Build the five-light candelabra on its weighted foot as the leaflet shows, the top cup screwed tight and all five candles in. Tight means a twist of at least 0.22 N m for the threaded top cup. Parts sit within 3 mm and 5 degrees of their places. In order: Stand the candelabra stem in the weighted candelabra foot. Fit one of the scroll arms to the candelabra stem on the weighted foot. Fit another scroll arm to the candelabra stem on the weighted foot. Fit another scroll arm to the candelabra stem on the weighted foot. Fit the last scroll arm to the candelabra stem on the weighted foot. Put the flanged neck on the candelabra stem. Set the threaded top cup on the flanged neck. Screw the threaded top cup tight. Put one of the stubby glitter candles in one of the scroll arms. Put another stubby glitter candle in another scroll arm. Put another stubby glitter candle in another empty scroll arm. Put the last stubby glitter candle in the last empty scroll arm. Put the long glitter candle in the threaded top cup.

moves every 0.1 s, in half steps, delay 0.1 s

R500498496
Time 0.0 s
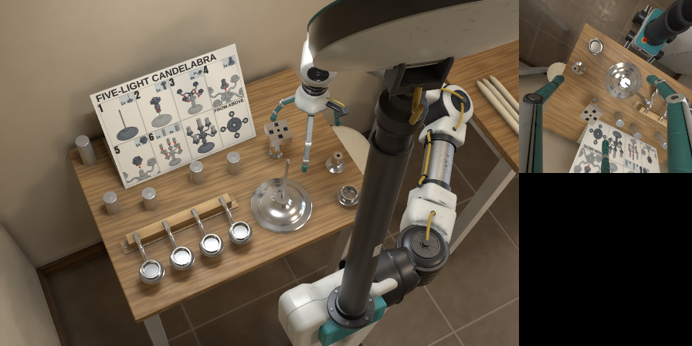C560 R545823463500600500411500455175t500404700i583548700m417548700e625788460

R500492496
R500478496e505484493
R500460496502500500500e505466489
R499442494e505448485
R499432494e505442485
R498430496e503440486
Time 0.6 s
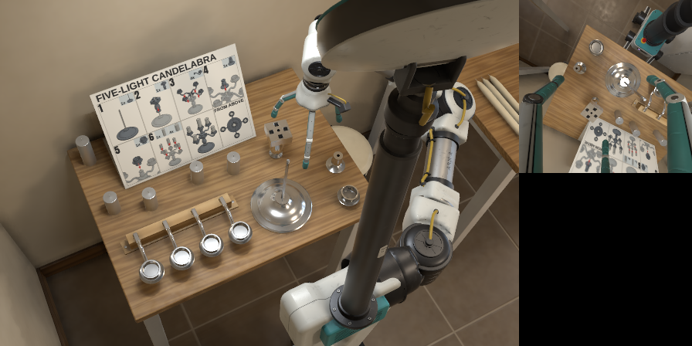C560 R545818463500600501411500455175t500404700i583548700m417548700e625783459

R498434498e503442488
R498442498e505448487
R498446498e505450489
R498450498e505454489
R498450498500500500500e505452489
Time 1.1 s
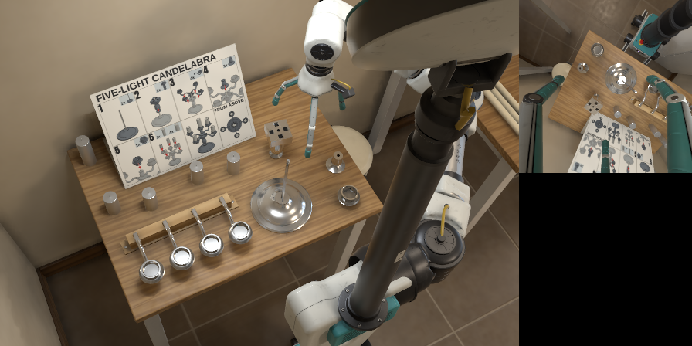C560 R545804463500600501411500455175t500404700i583548700m417548700e624771457

R500454498e507452489
R500466498e509462491
hold
R498496498
R498498498500500500500
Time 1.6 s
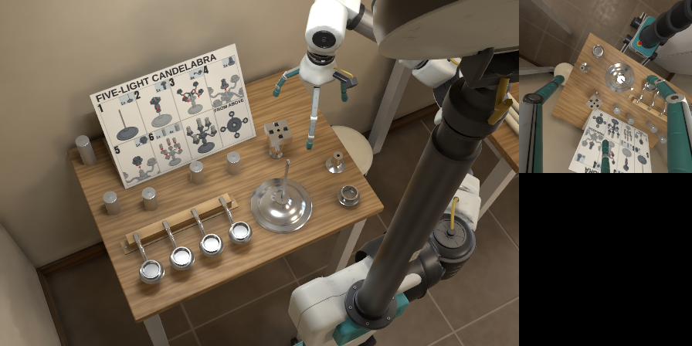C560 R545796463500600500411500455175t500404700i583548700m417548700e625762455

hold
hold
B498499503
B490495513
B477489528
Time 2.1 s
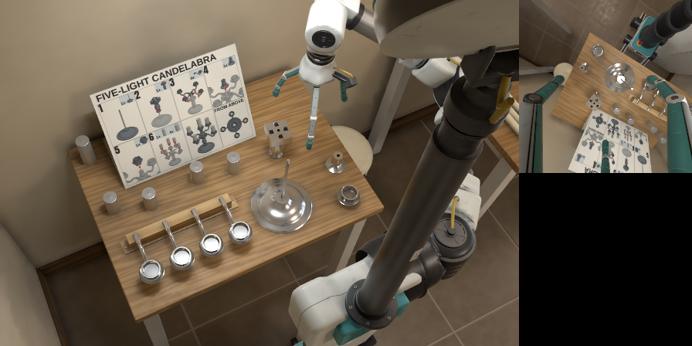C560 R545797463500600500411500455175t500404700i583548700m417548700e625762455

B464482544
B454476556
B449473563
B447473566
B450474563
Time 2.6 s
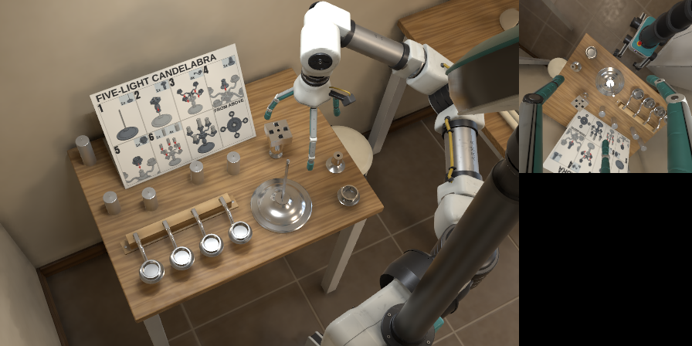C560 R542796447500600500420500441175t500404700i583548700m417548700e622762452

B456478554
B466484542
B479490526
hold
hold
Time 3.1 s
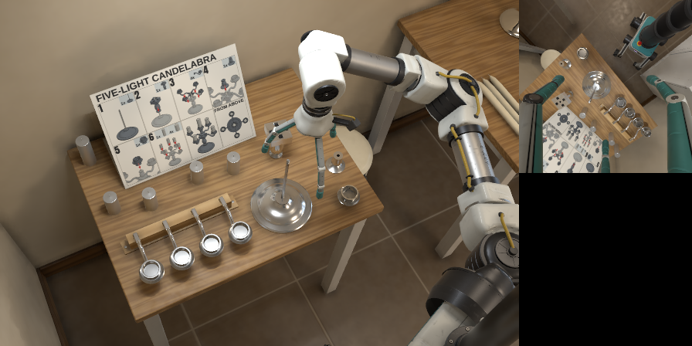C560 R541796429500600500431500427175t500404700i583548700m417548700e618762449

hold
hold
hold
hold
hold
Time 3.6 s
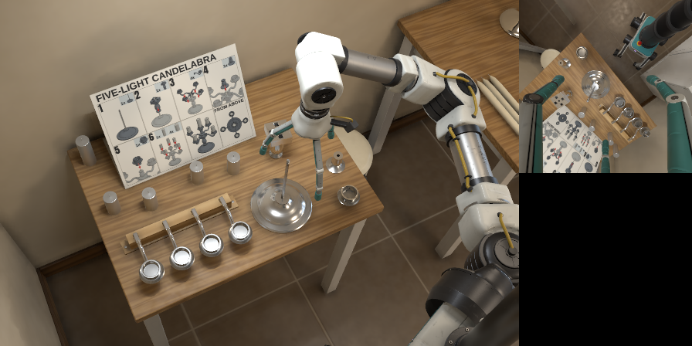C560 R540796429500600500431500427175t500404700i583548700m417548700e618761449

hold
hold
hold
R497494512500504500500t500504500i497498500m503498500e514486501
R495496531500508500500t500509500i492495500m508495500e518476500
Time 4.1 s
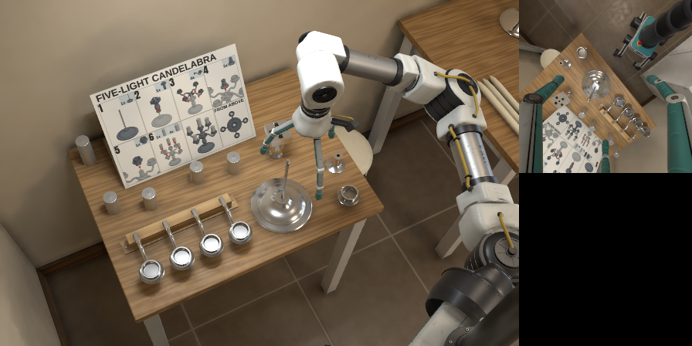C560 R541796429500600500431500427175t500404700i583548700m417548700e618761449

R490518561500516500500t500512500i490494500m510494500e532470501
R487548584500522500500t500511500i490495500m510495500
R485570604500528500500t500511500i490495500m510495500e534470500
R484578614500530500500t500511500i490495500m510495500
R484580616502530502500t500511500i491494500m509494500
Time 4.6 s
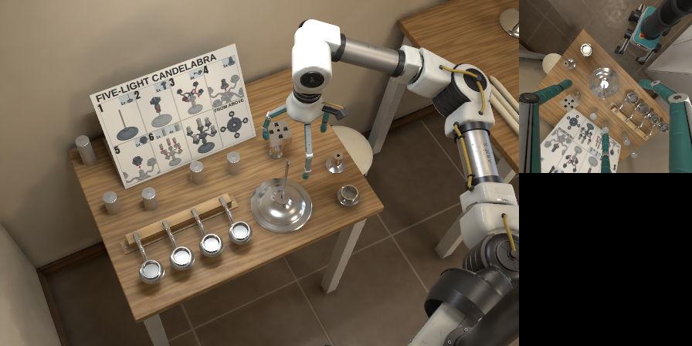C560 R538805445501600499422500438143t500422700i567539700m433539700e622757449

R484584616502530502500t500511500i491494500m509494500
R482586616502530502500t500511500i491494500m509494500
R482584616502530502500t500511500i490495500m510495500
R484584614502530502500t500511500i490495500m510495500
R483586612502528500500t500505500
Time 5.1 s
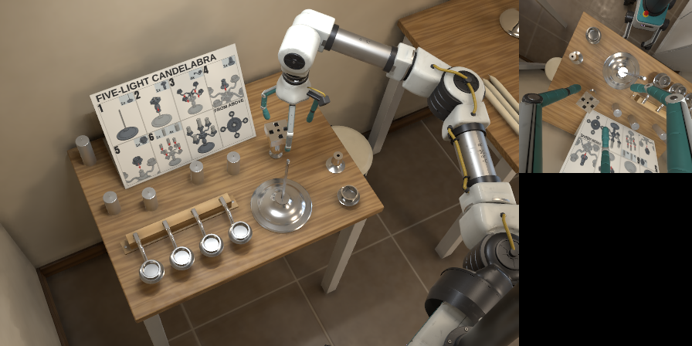C560 R534823471500600499410500456107t500441700i552530700m448530700e620760449

R486592600504526500500t500521498i474485497m526485497
R488598580504520500500t500502500i498499500m502499500
R493588549504514502500i504502500m496502500
R494570523
R499542506
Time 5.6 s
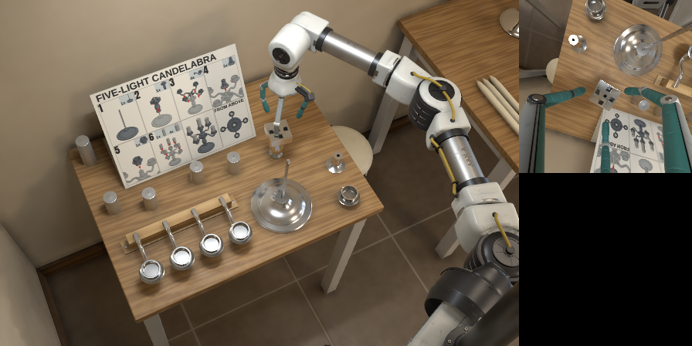C560 R531843489501600499404500471090t500448700i544526700m456526700e611768448

hold
hold
hold
R500496496500500500500
hold
R500508496
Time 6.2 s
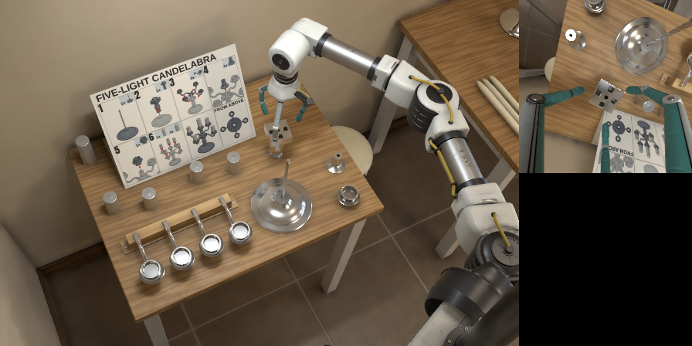C560 R531847490500600500404500472093t500447700i546527699m454527699e610770448

R499526494
R499548494
R499560494
R500566496
R500566496
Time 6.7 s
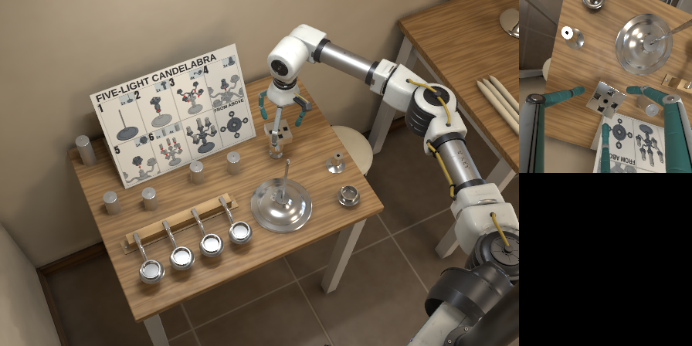C560 R531853489500600500404500472093t500447700i546527699m454527699e610773447

R500564496
R502558498
R502544498
R502524498
hold
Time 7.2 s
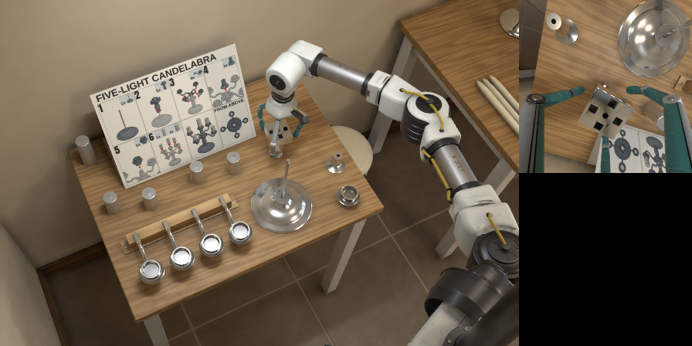C560 R531867489500600500404500472093t500447700i546527699m454527699e608780446

hold
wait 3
R500494496
R501494494
hold
hold
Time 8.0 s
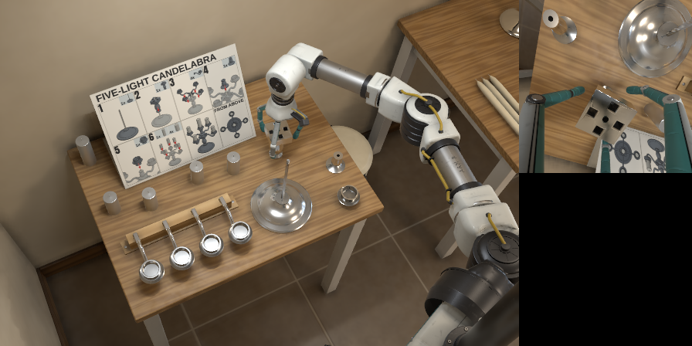C560 R531868489500600500404500472093t500447700i546527699m454527699e608780446

R500496496
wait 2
Rt500501500i499499500m501499500
Rt500507500i494496500m506496500
Rt500512500i490494500m510494500
Rt500512500i489494500m510494500
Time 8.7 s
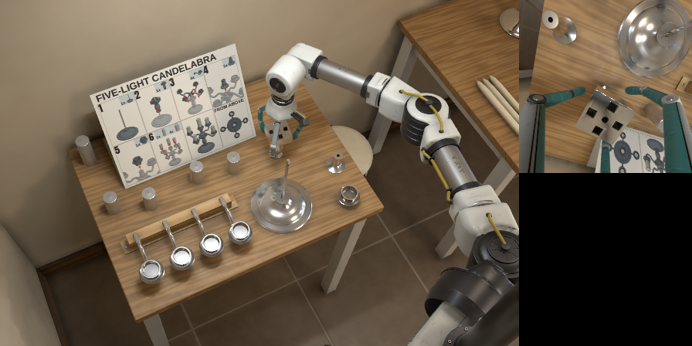C560 R531868489500600500404500472085t500452700i542524699m458524699e609780446

Rt500512500i490494500m510494500
Rt500512500i490494500m510494500
Rt500513500i490494500m510494500
Rt500513500i490494500m511494500
Rt500513500i489494500m511494500
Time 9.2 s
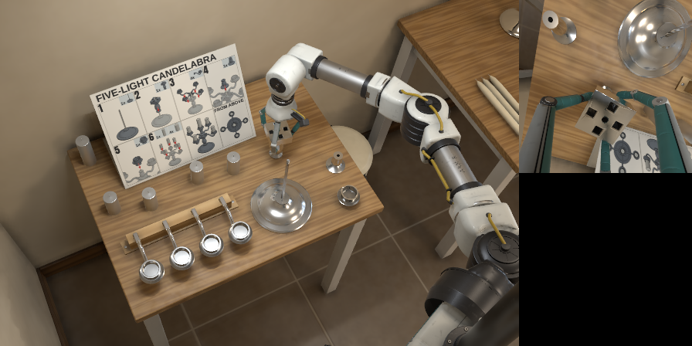C560 R531868489500600500404500472045t500473700i526515700m474515700e608780446

Rt500501500i490494500m511494500
Ri489494500m511494500
Rt500508498i494497498m507496498
Rt500520495i487495495m514494494
Rt500526491i479490490m523489489
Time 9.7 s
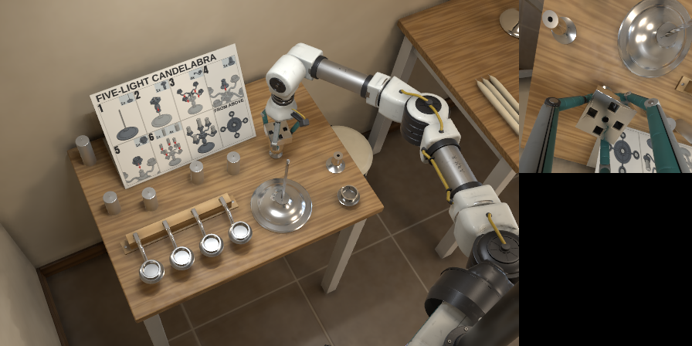C560 R531868489500600500404500472029t500479700i518509700m481510700e609780446

R502494498t500518494i479487491m522486490
R500476498t500511497i485489494m517487493
R500450498
R500410496t500513496i482488493m520486492e503456506
R501376494t500516495i480488492m522486491
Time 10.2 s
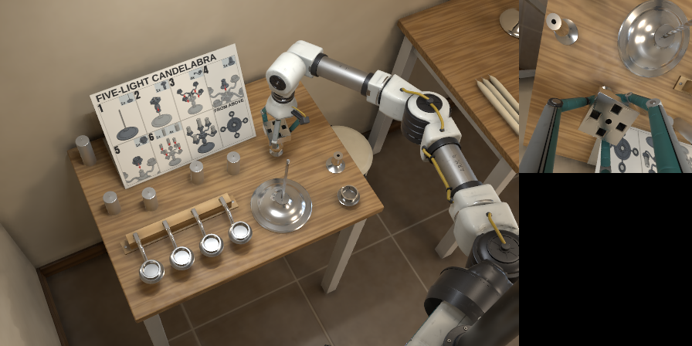C560 R531862489500600500404500472027t500483699i517510699m481511699e609777447

R501358488500496500500t500518494i478486491m525485490
R502354480498490500500t500517494
R501356468498482500500
R504358457498474500500m524484490
R506364441498464500500
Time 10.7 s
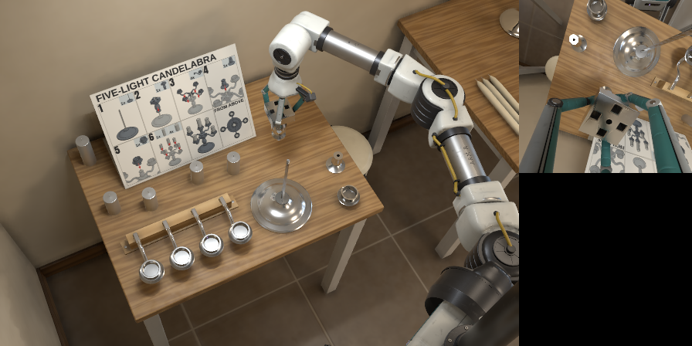C560 R531833485500600499407499463026t500483698i517510699m482511699e613764448

R507372427498454500500i477487490
R507382413496446502500
R508392403496440502500
R507402393496434502500
R508408387496428502500
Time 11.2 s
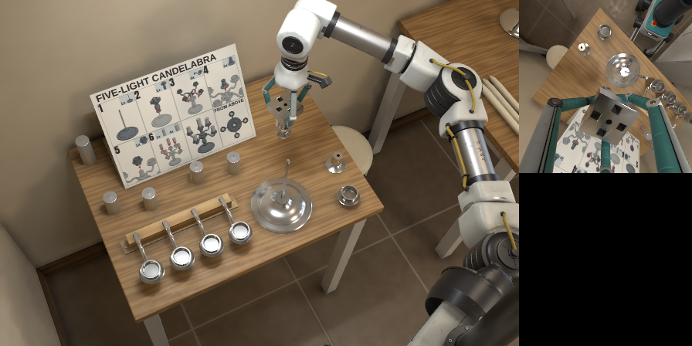C560 R533810468499600498428497430026t500483698i517510699m481511699e618755448

R508422385496428502500
R509432389496430504500
R507466413496446502500
R504498443496464502500
R501516472
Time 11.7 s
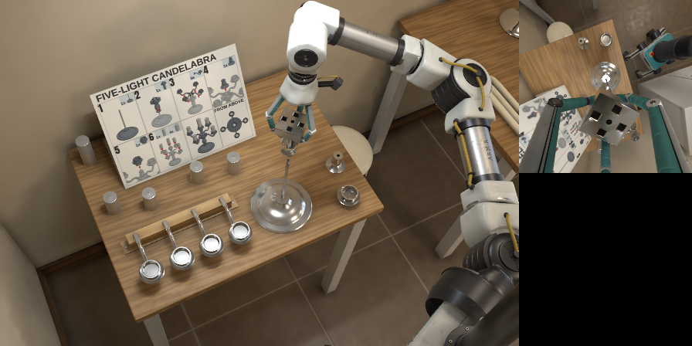C560 R534799448498600495464495407026t500483698i517510699m481511699e620752448

hold
R501502494
hold
hold
hold
R500506496
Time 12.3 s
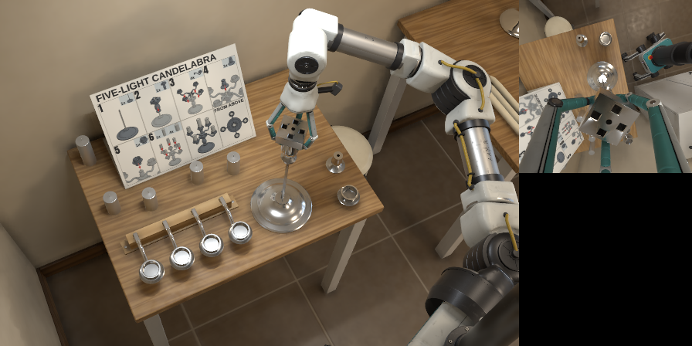C560 R534802446498600494468494405026t500483698i517510699m481511699e621754448

R500518496
R500526496t500515495i477488491
R500526498
R502516496
hold
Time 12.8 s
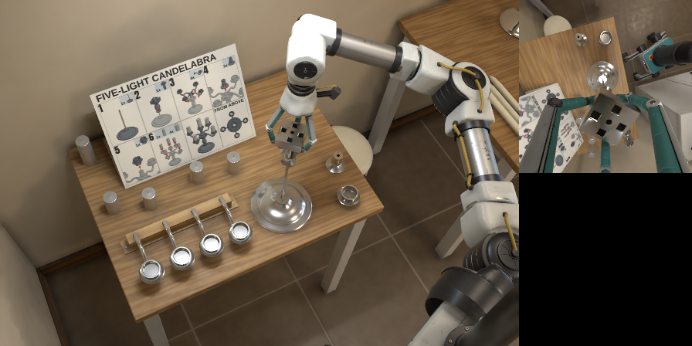C560 R534806446498600494468494405026t500483698i516510699m481511699e622756449

hold
hold
R500516496
R500540496
R500568496e508524501
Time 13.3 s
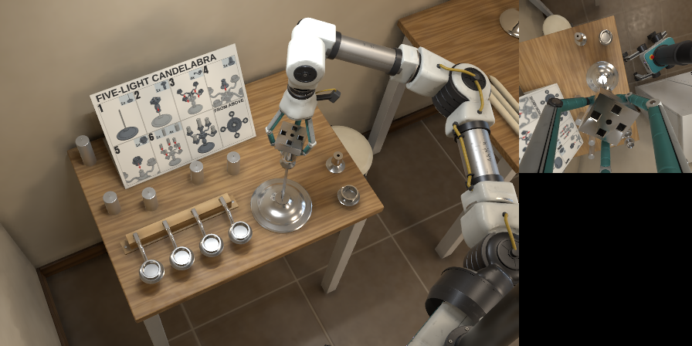C560 R534811446498600494468494405026t500483698i516510699m481511699e622758449

R500584496
R500594496m525486490
R502600496500502500500
R500598498
R500596498
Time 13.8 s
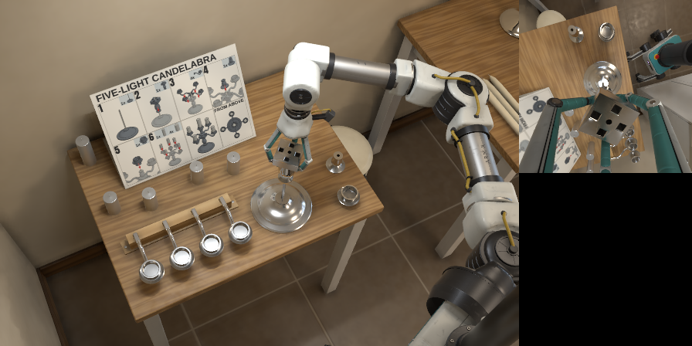C560 R534829446498600494468494406026t500483698i516510699m481511699e624764449

R500596496
R500594496
R500582496
R502564496
R502546496t499515496i476489491
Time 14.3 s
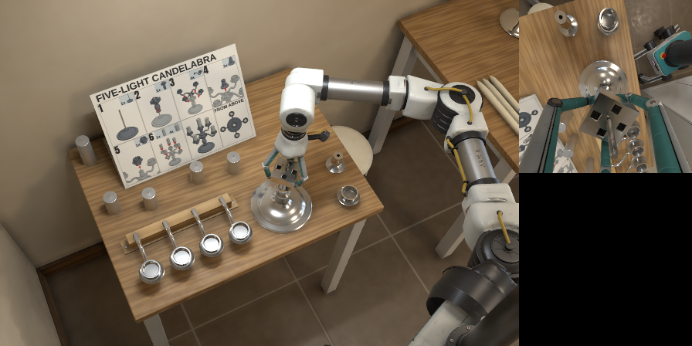C560 R534849446498600494467494406026t500483698i517510699m482511699e624772449

R500532496
R500516496
R500504496
hold
hold
